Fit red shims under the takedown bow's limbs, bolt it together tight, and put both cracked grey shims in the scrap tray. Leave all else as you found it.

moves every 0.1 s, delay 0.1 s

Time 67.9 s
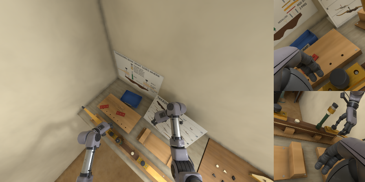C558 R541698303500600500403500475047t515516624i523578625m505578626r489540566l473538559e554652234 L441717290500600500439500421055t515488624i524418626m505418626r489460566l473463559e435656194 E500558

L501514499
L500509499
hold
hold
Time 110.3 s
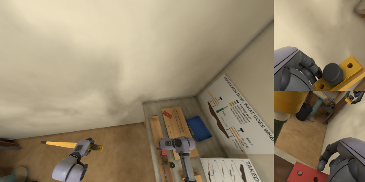C558 R550719259500600500400500500018t516523609i523567609m505544567r488541560l473539555e565653185 L419698258500600500491500400033t515476624i523429625m505429625r488457556l472460551e415634155 E500558

R500507501
hold
R500501500
hold
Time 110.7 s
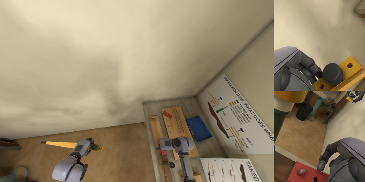C558 R550720259500600500400500500018t516523609i523567609m505544567r488541560l473539555e565653186 L419698258500600500491500400033t515476624i523429625m505429625r488457556l472460551e415634155 E500558

hold
hold
hold
R500504500 L509500492500499500500
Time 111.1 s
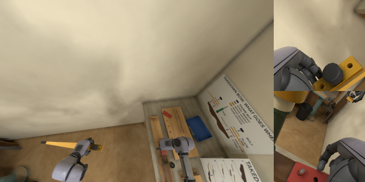C558 R550720259500600500400500500018t516523609i523567609m505544567r488541560l473539555e565653185 L419698258500600500491500400033t515476624i523429625m505429625r488457556l472460551e415634155 E500558

R500508500i500498499r500500501 L519501484500498500500
R501507500t500501500i500499500r500500501 L524503480500498500500
R500501500t500499500i500501500r500500499 L523503481500498500500
R500487500r500500499 L522502481500498500500
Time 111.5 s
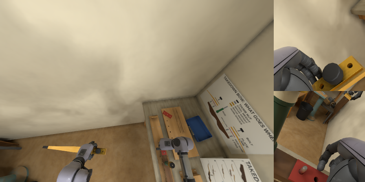C558 R550723259500600500400500500018t516522609i523567609m505544567r488541560l473539555e565653186 L428699251500600500494500400033t515476624i523429625m505429625r488457556l472460551e433634148 E500558

R500475500t500498500i500502500 L521502482500498500500
R501470503500501500500t500496500i501505500m500499503r500499503l500499502 L514501489
R503471508500503500500t500494499i501508500m500499505r500499505l500499503
R508474521499507500500t500496499m500500505r500499505l500499504
